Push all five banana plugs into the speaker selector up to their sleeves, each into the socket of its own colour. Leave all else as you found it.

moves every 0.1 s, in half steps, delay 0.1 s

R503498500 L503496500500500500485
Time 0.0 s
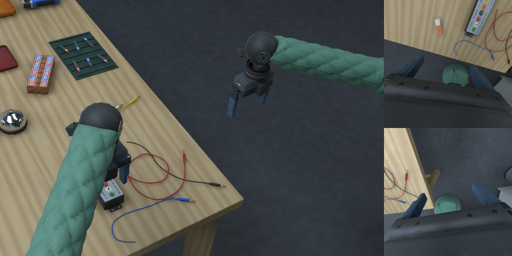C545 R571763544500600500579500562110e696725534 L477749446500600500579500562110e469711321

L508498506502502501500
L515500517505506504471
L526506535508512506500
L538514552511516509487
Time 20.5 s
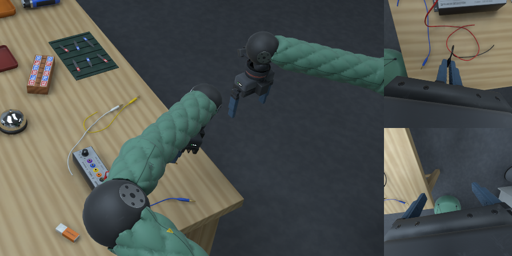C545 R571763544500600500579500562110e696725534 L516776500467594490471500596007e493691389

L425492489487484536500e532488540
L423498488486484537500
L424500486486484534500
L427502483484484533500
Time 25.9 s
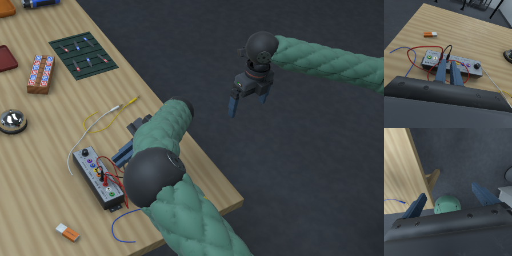C545 R571763544500600500579500562110e696725534 L481779495429550451444500583011e508690409

L500496497500500500503
L500496503504498495500
L500494510507494491500
L499494517512492484500
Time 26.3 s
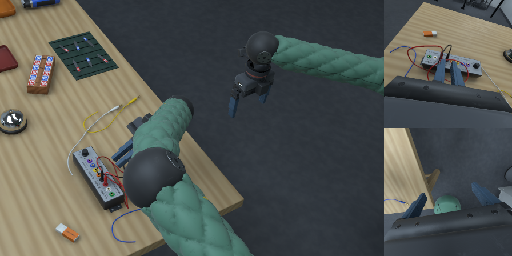C545 R571763544500600500579500562110e696725534 L481779496430553451443500582014e508690409

L501494524516490480504
L502496532520486475500e496534515
L503498541521484473503e498542522
L503498551524484473500e500548526
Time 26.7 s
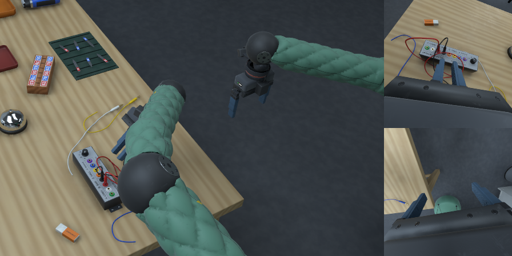C545 R571763544500600500579500562110e696725534 L481778502444568453436500577021e506693408

L504500557525484474500
L503500561527486475500
L505500565527486475505
L504500569527484475500
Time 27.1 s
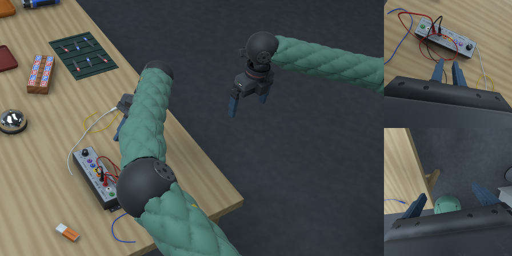C545 R571763544500600500579500562110e696725534 L482778515463584461428500569026e505700411

L506502573529484477500
L505504575530486478500
L504504579530486478505e535562556
L505504581530484481500e543560559
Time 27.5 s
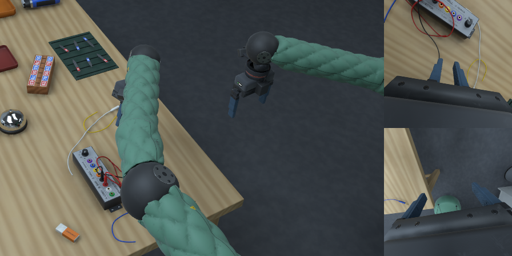C545 R571763544500600500579500562110e696725534 L483779531482595476420500560031e506709416

L508504580530484481500e545564559
L506506576532484482500e544564555
L505508578533484480504
L505508575534484483500
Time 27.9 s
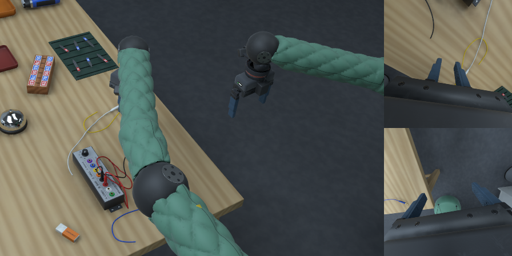C545 R571763544500600500579500562110e696725534 L484781548498600496414500550035e512717424

L507510572532486485500
L508510567534484486500
L508510565537484486500
L504510557536484487500
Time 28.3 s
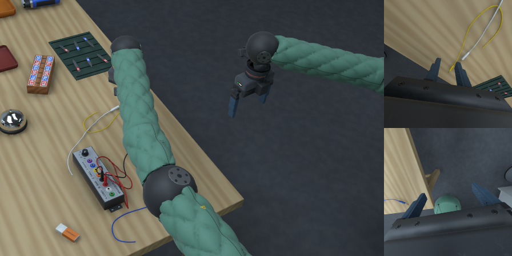C545 R571763545500600500579500562110e696725534 L485783564509598519409501540035e517726430

L506510553536484487500
L506512548536484490500
L503512541536484490500
L504512531532486492500e497538500
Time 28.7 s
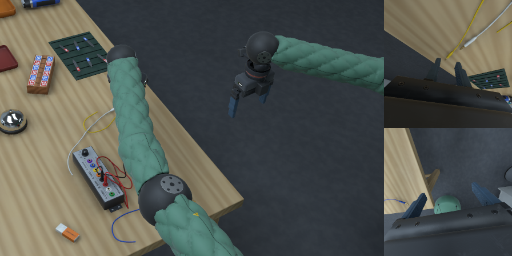C545 R571763544500600500579500562110e696725534 L486786576514589543405500530035e515732429

L504512524528488494500
L503510515521492496500
L504510508512496497500
L502506501506498499500
